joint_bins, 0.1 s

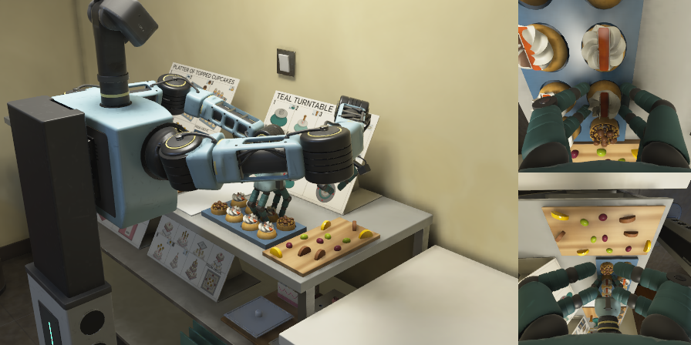R joints 107 61 -106 101 111 -78 -144, 480 -238 165, 0 28 -96, -100 -1 0, 18, tips 19 -17 109, 19 17 109, -19 17 109, -19 -17 109. L joints 91 6 -109 77 -85 72 71, 470 -29 29, 0 0 -100, 100 0 0, 40, tips 19 28 130, 19 -28 130, -19 -27 130, -19 27 130. Torso joints 709. Base. Camera -552 -1180 774, 60 70 -37, 76 -65 -1

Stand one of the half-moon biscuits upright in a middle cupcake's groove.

128 128 128 128 128 128 128 43 128 128 128 128 128 128 128 128 128 128 128 128 128 128 128 128 128 128 128 104 128 128 128 128 128 128 128 128 128 128 128 128 128 128 128 128
